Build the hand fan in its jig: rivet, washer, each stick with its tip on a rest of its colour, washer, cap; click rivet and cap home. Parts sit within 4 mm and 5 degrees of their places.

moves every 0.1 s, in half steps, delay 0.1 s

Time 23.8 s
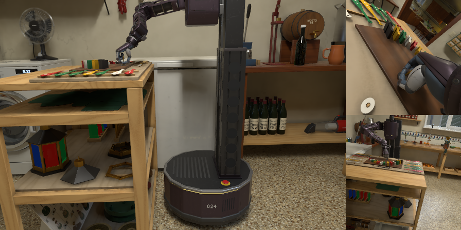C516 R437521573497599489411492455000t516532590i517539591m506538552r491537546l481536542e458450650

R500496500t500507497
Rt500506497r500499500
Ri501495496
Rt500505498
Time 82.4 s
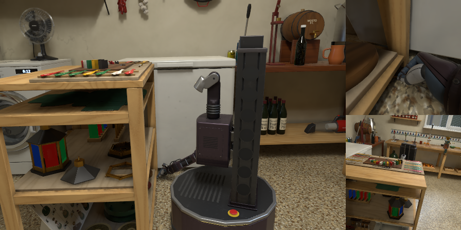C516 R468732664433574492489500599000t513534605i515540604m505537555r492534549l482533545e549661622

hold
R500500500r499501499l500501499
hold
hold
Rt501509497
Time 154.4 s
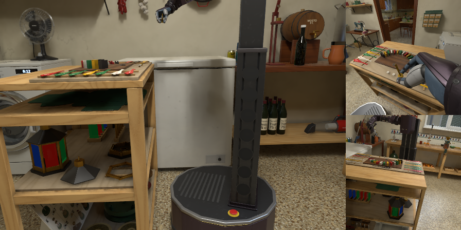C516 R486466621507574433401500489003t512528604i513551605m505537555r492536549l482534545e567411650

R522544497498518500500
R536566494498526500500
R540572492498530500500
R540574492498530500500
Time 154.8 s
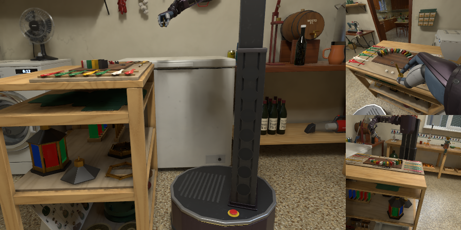C516 R491477620498573432400500503003t512529604i513551605m505537555r492536549l482534545e576419648

R538574494498530500500
R538574494498530500500
R538574494498530500500
R538574494498530500500
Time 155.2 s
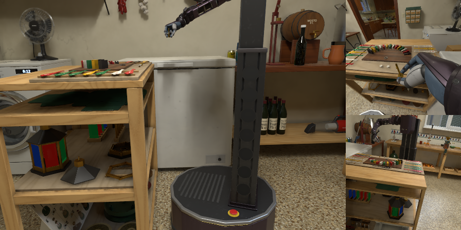C516 R498491619484572433403500523003t512529604i513551605m505537555r492536549l482534545e586428643

R538574494498530500500
R530570492498528500500
R519562489500526500500
R497548480500518500500
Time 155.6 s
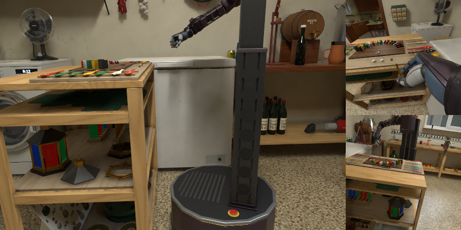C516 R504504618471571436409500541003t512529604i513551605m505537555r492536549l482534545e592437637

R472532470500510500500
R446518463498502500500t502506498i501494498
R431506458498498500500t502507498i501493498r500500499l500500499
R425500456500496500500t502509497i502491497m500501499e416504533
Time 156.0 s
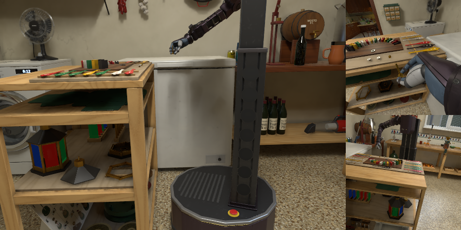C516 R497509613468570436411500545003t513529604i513551605m505537555r492536549l482534545e583440640

R427498456500496500500t501510497i502490497r500500498
R425500454500494500500t501512496i502488496m500501498l500501499
R423500452500494500500r500501499
R419498451500494500500r500501499
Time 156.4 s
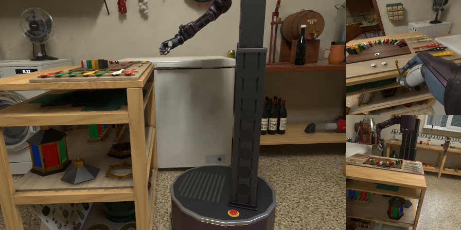C516 R483509604469570435409500542003t513529604i514551605m505538553r492536548l482535544e567443644

R419498451500494500500
R417498451500494500500
R419498451500494500500
R421498451500494500500
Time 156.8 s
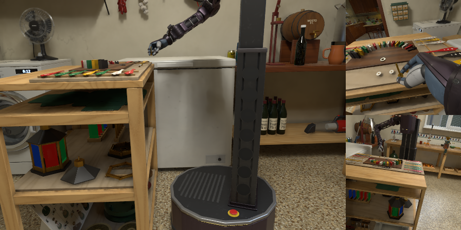C516 R466509594472570434408500538003t513529604i514550605m505538553r492536547l481535543e550447643

R421498451500494500500
R419498451500494500500t501511497i501489497
R419498451500494500500t502512496i502488496
R421498451500494500500
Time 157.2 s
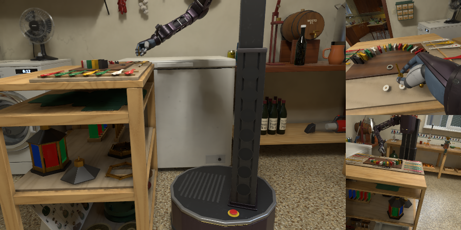C516 R453509586475569432406500535003t513529604i513551605m505538553r492536547l481535543e533449639

R423498450498496500500e416502465
R421498451498496500500e416498461
R421500451500496502500e417496457
R423498452500494502500e421494453
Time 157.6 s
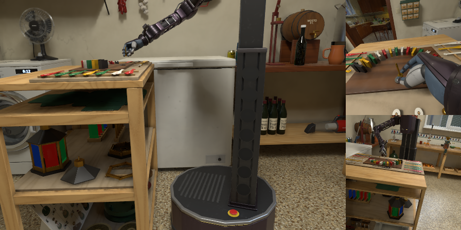C516 R437509576477568431405500532003t513529604i514551605m505538553r492536547l481535543e517449631

R431498456e431494452
R444498463500496500500e443494457
R460498474
R477498485t501508497i500492497l500500499
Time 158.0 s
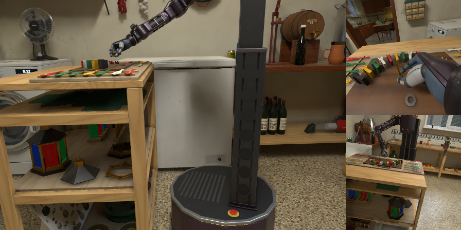C516 R425509568479568430404500528003t513529604i514551605m505538553r492536547l481535543e505448623

R492498492t501504499i499495498
Rm500500501r500499501l501499501
Rt501505499m500499502
Ri501495499r500499502
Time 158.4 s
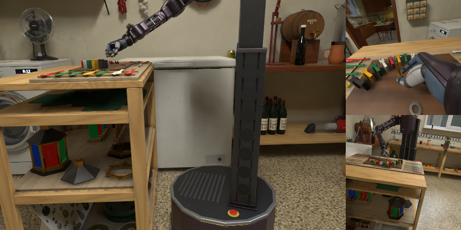C516 R423509567479568430404500528004t513528604i513551605m505538553r492536547l482535543e504448622

hold
hold
hold
hold
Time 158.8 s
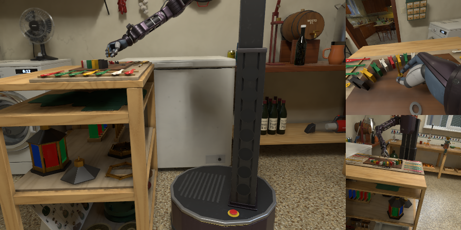C516 R423509567479568430404500528003t514529604i513551606m505537554r492535549l482534544e504448622

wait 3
R502506500
R502512500498498500500
R502522500
R500528498
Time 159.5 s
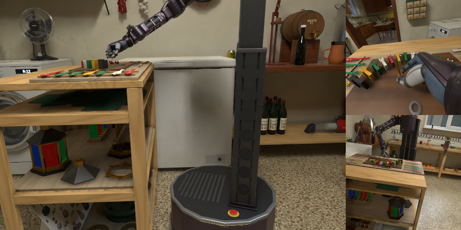C516 R423512568480568429404500528003t514529604i513551606m505537554r492535549l482534544e505450621

R500532496
R502530496
R502524498
R502516498
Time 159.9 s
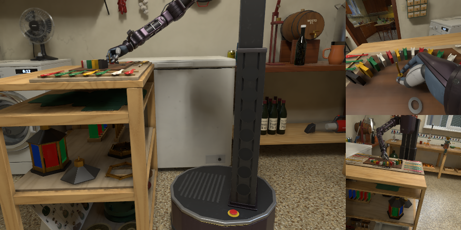C516 R423518568480568429404500528003t514529604i513551606m505537554r492535549l482534544e505454618

R500508498
hold
hold
hold
R502500500t499505498m500500501l500500501
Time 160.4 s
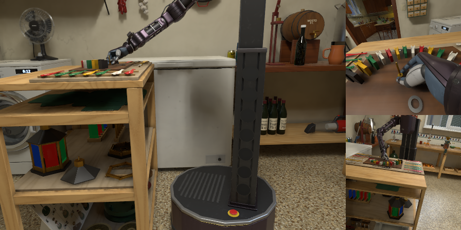C516 R423519567480568429404500528003t514529604i513551606m505537554r492535549l482534544e505455617

R502504500
R502506498
hold
R500504498
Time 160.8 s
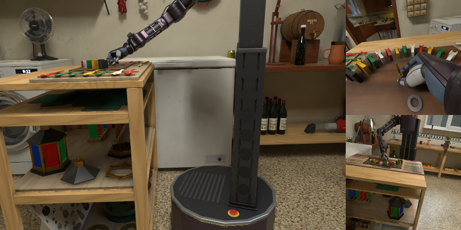C516 R423519568480568429404500528003t512529604i513551606m505537555r492535549l482534545e505456616

R500504498
R502498498t501505499i501493498
Rt500506499
R500498498m500501499l500500499
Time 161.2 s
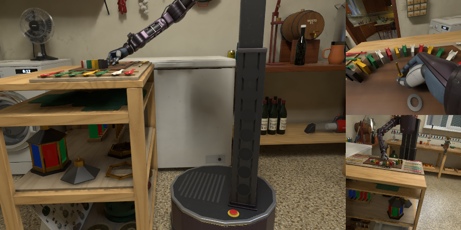C516 R423519568480568429404500528003t513528604i513551605m505537555r492535549l482534545e506456616

Ri501493497r500500499
Rt501507498i501492498
hold
Rt500506498i500494498
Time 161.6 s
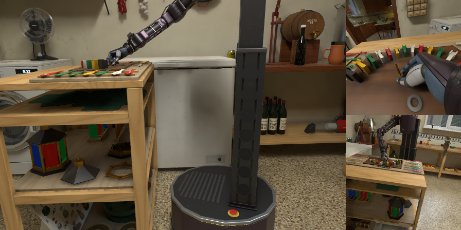C516 R423519568480568429404500528003t513528604i514551605m505538554r492535548l482534544e505456616

hold
R502502496m500499501r500500501
Rl501500501
R502504498t500507498
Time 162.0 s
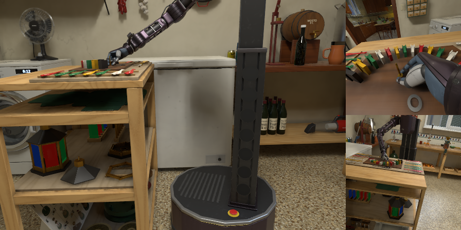C516 R423520568480568429404500528003t513529604i513551605m505537555r492535549l482534544e505456616

R500504498
Ri501493498
Rt500508498i501491498m500501499r500500499l500500499
Rt500510497i502490497r500501498l500501499
Rt500511497i502489497m500501498
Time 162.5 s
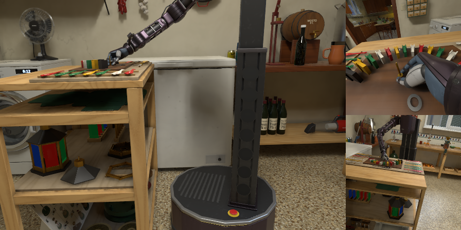C516 R423520568480567429404500528003t513528604i513550605m505537555r492535549l482534544e505456616

Rt500513496i502488496l500501499
Ri502487495
hold
hold
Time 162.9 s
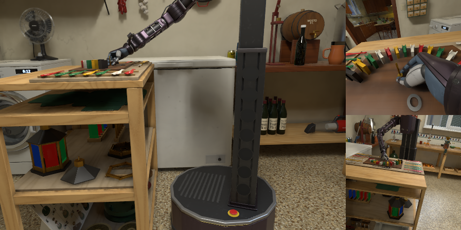C516 R423520568480568429404500528003t514529604i514550605m505538553r492536548l482535543e505456616

R500500498
hold
hold
hold
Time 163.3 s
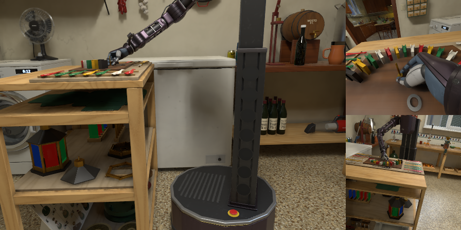C516 R423520568480568429404500528003t514529604i514550605m505538553r492536547l482535543e505456616

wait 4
Rt499511496i501490496
Rt500505499i501496499
R500502496t500499500i500501500
Rt500497500i500502500
Rt500495500i500504500
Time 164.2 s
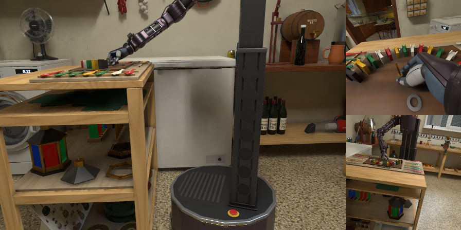C516 R423520568480568429404500528004t514528604i514551605m505538553r492536547l482535543e505456616

Rt499491500i499509500m500499503r500500501l500499502
Rt498490500i499510500r500500503
Rt498490500i499511500m500498506r500499504l501498505
Rt498492500i499508500m500499506l500499503
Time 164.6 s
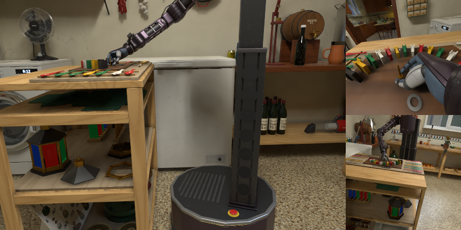C516 R423520568480568429404500528014t514521604i513558605m505537556r492536549l482534545e505456616

Rt498494500i499506500m500500505r500498504l500500503
Rt498502500i499500500m500501503r500499504l500500503
Rt499510499i500493499m500501500r500499502l501500501
Rt500515497i501487498m500500497r500500498l501500498
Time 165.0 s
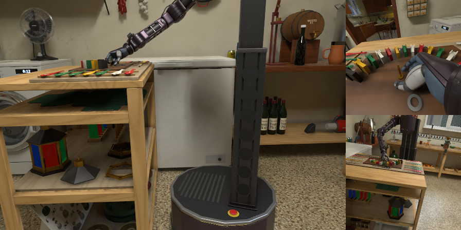C516 R423520567480568429404500528020t513517604i513562605m505537561r492534554l482533549e505456616

Rt500515497i501487498l501500498
Rt499495501i500503501m500500502r500500502l500499502
Ri499508502m500499503r500500502l500499503
R502500498t499488502i499509502
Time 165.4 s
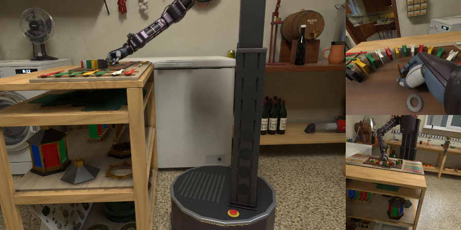C516 R423520568480568429404500527006t514527603i513554604m505536560r492534554l483533549e505456616

Rt498490501i499506501m500500501r500500501l500500502
Rt498492501i499506501m500501501
Rl499500500
Rl500500499
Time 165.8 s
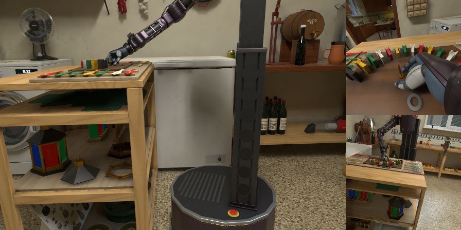C516 R423520568480568429404500528020t513516605i513560606m505537563r492534555l482532550e505456616

hold
R500500498t498498500
Ri499504500
Rt498499500
Rt498500500i499502500
Rt498501500
hold
Rt497502500i499500500
hold
Rt497490500i499511500
R500498498t498486499i500514499
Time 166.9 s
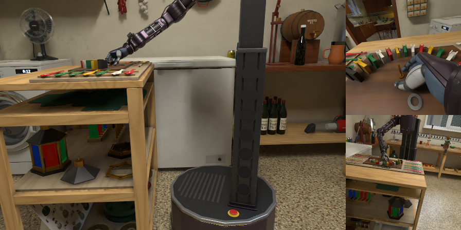C516 R423519568480568429404500528021t512517605i512563606m505537563r492534555l482532550e505456616

R500494498506500500500t498485499i500515499
R500486496514500497500t498487499i500507499
R500478494524498495500t500496499i501499500
R498474492530498492500t502502500i501496500
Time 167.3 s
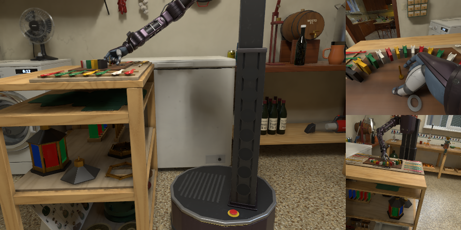C516 R423517567481573435404500527043t510501604i512576605m505537563r492534555l482532550e503451618

R498474492535496490500t502505501i501496501
R496472492537496490500
R496472492539496490500
R496476494537496490500t500501500
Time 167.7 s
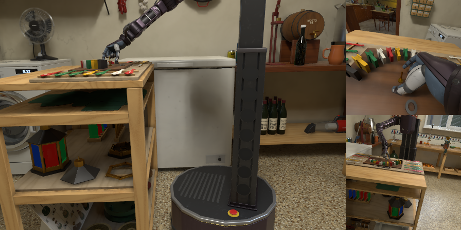C516 R422513567487588454403499525036t512506605i513572606m505537563r492534555l482532550e494437616

R496480494537496490500
R498484494537496490500
R498488492534498492500
R500494494526498492500e480484471
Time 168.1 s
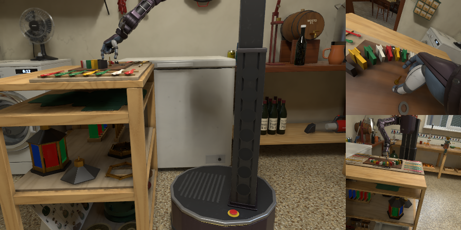C516 R421510567494597478403499523036t512506605i513572606m505537563r492534555l482532550e486427609

R500498494518498495500
hold
hold
hold
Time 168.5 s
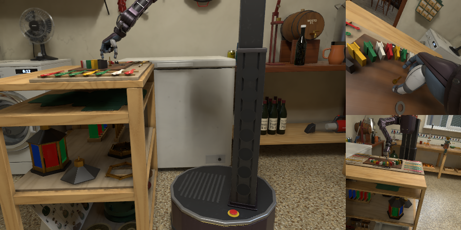C516 R421510567496599483402500522036t512506605i513573606m505537563r492534555l482532550e485427606

R502498498
Rt500499500i499502500
Rt500494500i499507500
Rt500488500i500512499
Rt500485499i500514498
Rt501488498i501510498
hold
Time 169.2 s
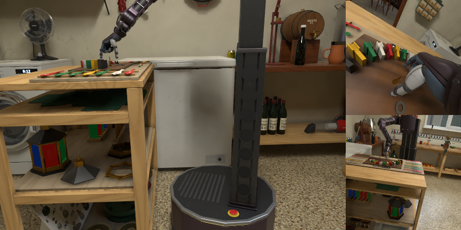C516 R421510567496599483402500522058t512492604i512587604m505537563r492534555l482532550e485426607

Rt500498499
hold
hold
hold
hold
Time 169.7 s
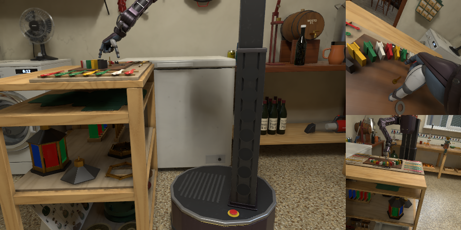C516 R421510567496599483402500522060t512490603i513589604m505537563r492534555l482532550e485426607

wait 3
R502500498t500505501i499494501e504508506
R502502498t500510498i499490498e506514508
R502504498i500490497e506516506
R500504498t500508495i500493494e506514504
R500508498t500505495i500495494e506518502
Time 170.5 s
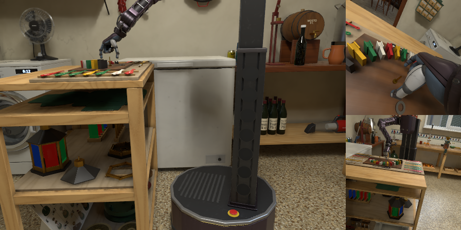C516 R421511567496599483402500522044t512500601i513577601m505537563r492534555l482532550e486429608

R502510498t500505494i500496494e506520504
R502510498t500506493i500496494e506520502
R502510498t500505493i500496494e506520502
R500510498t500505495i500495496
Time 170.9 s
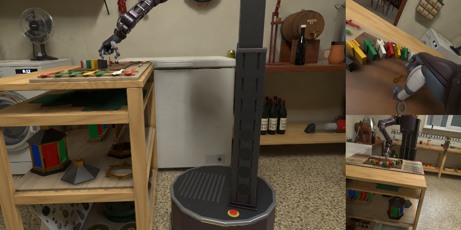C516 R421513567496599483402500522035t513506594i513572594m505537563r492534555l482532550e487433608

R502512498t500504497i500495498
R502510498t501505499i501495500
R502510498t501505500i501495500
R502510498t501505500i501495500
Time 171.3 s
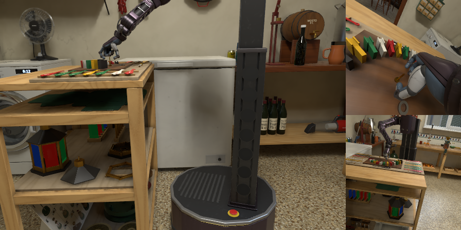C516 R421515567496599483402500522027t513512590i513566591m505537563r492534555l482532550e488435608

R500510498i500495500
R500508498t500503500i500495500
R502506498i500495500
R502504498i501495500
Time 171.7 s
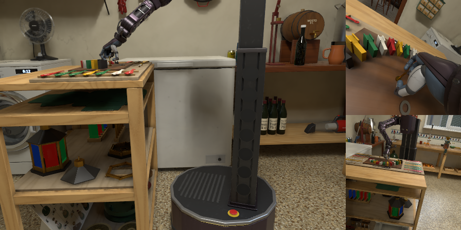C516 R421517567496599483402500522018t514517591i514559591m505537563r492534555l482532550e488436607

Rt500502500i500495500
Rt501504500i501495500
Rt501505500i501495500
Ri501495500
